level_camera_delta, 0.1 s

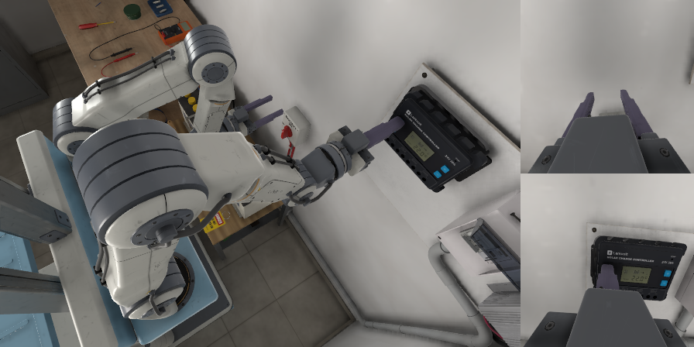R 279 458 323, 85 0 52, 52 0 -85, 0. L 65 709 560, 85 0 53, 53 1 -85, 50. Camera 1379, 3 91 42, 100 -3 0

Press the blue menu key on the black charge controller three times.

R496500497 L500500500
